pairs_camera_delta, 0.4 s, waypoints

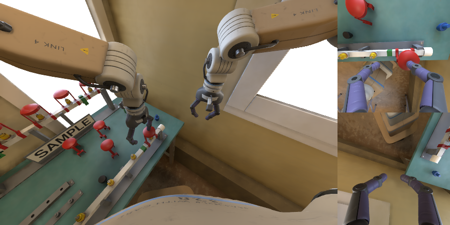R 144 15 486, 0 66 75, -95 -23 19, 30, tips 0 -23 146, 0 23 146. L -110 91 470, -3 69 73, 56 -59 58, 61, tips 0 38 145, 0 -40 146. Base. Camera 587, 0 -66 -75

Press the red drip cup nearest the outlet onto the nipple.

R: position x=-1 y=-1 z=+0 grip=+1 index index_x=+0 index_y=+0 index_z=+0 | L: position x=-3 y=-4 z=-3 rotation rx=-4.1 ry=-2.3 rz=+2.0 grip=+25 thumb thumb_x=+0 thumb_y=+19 thumb_z=+2 index index_x=+0 index_y=-7 index_z=+0 | base forward=+0 left=+0 turn_left=+0.0
